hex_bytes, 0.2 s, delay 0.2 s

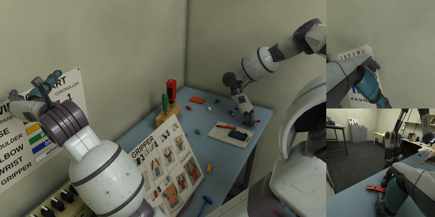R 464 869 1267, 34 94 -3, 0 -3 -100, 14, tips 25 34 133, 26 83 135, 9 54 92. L -366 373 733, -14 -9 99, 90 -43 9, 119, tips 21 14 152, 30 -130 154, 6 -130 154. Base. Camera 868, 0 52 85, 100 0 0

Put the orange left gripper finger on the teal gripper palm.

8078047EF800800800F2080081A8008007E6800800800800800800800800800800000800800800800800800800800800800800800
